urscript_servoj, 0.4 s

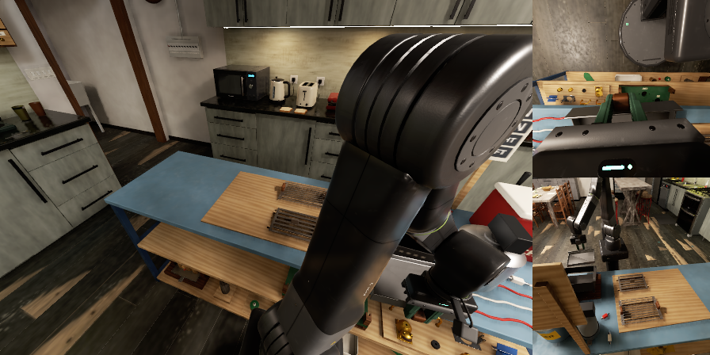R joints 50 17 116 -1 48 -49, 206 -279 963, -1 0 -100, 2 100 0, 28. Torso joints 459. Base. Camera -85 20 1517, 79 20 -58, 25 -97 0
servoj([0.8732, 0.2909, 2.0183, -0.0113, 0.8415, -0.8478])
rq_move(191)
set_torso([0.459])
set_base([0.000, 0.000, 0.0000])

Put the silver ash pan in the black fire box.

servoj([0.8485, 0.4381, 2.0407, -0.0071, 0.6632, -0.8282])
rq_move(214)
set_base([0.000, 0.000, -0.0001])
